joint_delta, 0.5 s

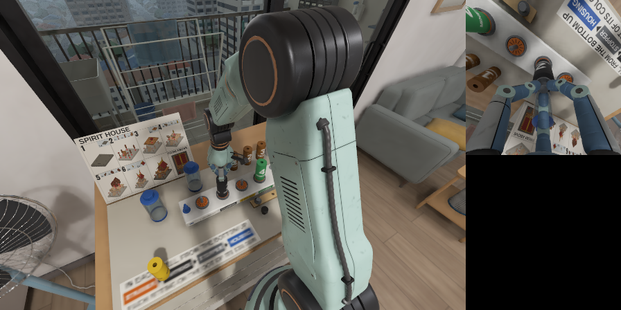R joints 11 19 114 2 42 -99, 425 -84 185, 1 1 -100, 7 100 1, 12, tips 0 -14 146, 13 7 146, -12 7 146. Torso joints 305. Base. Camera 35 161 749, 56 -43 -71, -61 -79 0

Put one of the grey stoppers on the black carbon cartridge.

R500508502500490499488t500510495i489491493m513494493 B500500500
